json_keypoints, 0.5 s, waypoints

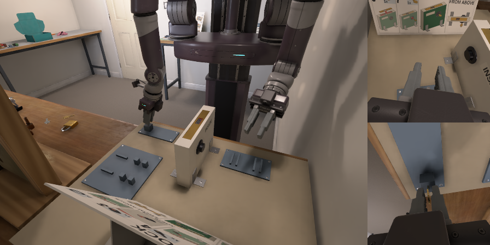R 332 -253 60, -3 -30 -95, 100 -7 0, 14. L 428 165 166, 77 -27 -57, -33 -94 0, 27. Base. Camera 892 138 491, -77 -31 -56, -36 93 -3
{"right": {"points": [335.5, -217.3, 174.4, 315.4, -252.0, 60.0, 349.4, -254.4, 59.8]}, "left": {"points": [335.6, 197.0, 235.0, 420.5, 142.3, 166.1, 436.1, 186.8, 166.1]}, "base": [0.0, 0.0, 0.000]}

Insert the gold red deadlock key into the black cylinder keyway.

{"right": {"points": [335.1, -217.5, 174.5, 322.7, -253.3, 60.1, 342.7, -254.7, 60.2]}, "left": {"points": [335.7, 197.0, 234.9, 420.6, 142.3, 166.0, 436.2, 186.9, 166.0]}, "base": [0.1, -0.1, 0.000]}
